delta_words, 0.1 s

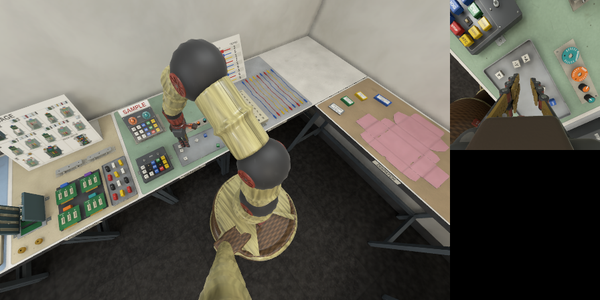R -229 806 461, 0 100 -1, 1 1 100, 26. Camera 885, 0 89 45, 100 0 0

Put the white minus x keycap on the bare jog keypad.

R right 34 down 10 away 36 cw 6 tipright 1
